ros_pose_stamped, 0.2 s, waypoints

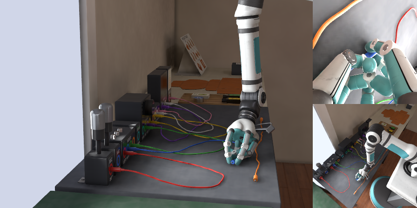R 440 226 5, 19 68 -70, 97 -5 22, 15, tips 0 12 126, 16 -7 148, 9 15 148, 14 -10 105, 22 8 82. Base. Camera 407 1729 519, 18 -96 -21, -98 -19 0
pose: {position: {x: 0.4403, y: 0.2257, z: 0.0046}, orientation: {x: -0.639, y: -0.666, z: -0.340, w: 0.180}}
gripper: {position: 0.0152}
thumb: {thumb_x: 0.0000, thumb_y: 0.0123, thumb_z: 0.1265}
index: {index_x: 0.0159, index_y: -0.0069, index_z: 0.1480}
middle: {middle_x: 0.0088, middle_y: 0.0150, middle_z: 0.1481}
ring: {ring_x: 0.0140, ring_y: -0.0100, ring_z: 0.1055}
little: {little_x: 0.0218, little_y: 0.0083, little_z: 0.0820}
base: {forward: 0.0000, left: 0.0000, turn_left: 0.000}

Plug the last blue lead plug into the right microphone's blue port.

pose: {position: {x: 0.4392, y: 0.2244, z: 0.0044}, orientation: {x: -0.643, y: -0.667, z: -0.333, w: 0.178}}
gripper: {position: 0.0172}
thumb: {thumb_x: 0.0000, thumb_y: 0.0282, thumb_z: 0.1000}
index: {index_x: -0.0007, index_y: 0.0024, index_z: 0.1378}
middle: {middle_x: 0.0004, middle_y: -0.0003, middle_z: 0.1389}
ring: {ring_x: 0.0119, ring_y: -0.0175, ring_z: 0.0934}
little: {little_x: 0.0203, little_y: 0.0067, little_z: 0.0935}
base: {forward: 0.0000, left: -0.0001, turn_left: 0.000}
